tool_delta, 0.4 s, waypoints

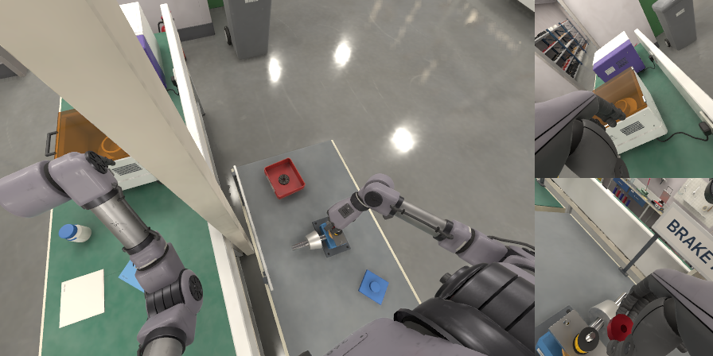R 254 784 160, 0 100 0, -83 0 -56, 29, tips 16 25 124, 22 68 125, 5 69 125, -12 43 56, -28 40 51. L -409 517 221, 0 100 0, 50 0 -87, 96, tips 15 12 123, 26 -105 124, 5 -106 125, -16 -106 122, -40 -102 103. Base. Head -30 66. Camera 945, 0 91 41, 100 0 0

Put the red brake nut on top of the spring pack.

R523489516500500486485t502525492i499487496m500486495r500500500l500500500 L500500500500500500500 B500500500 E500500
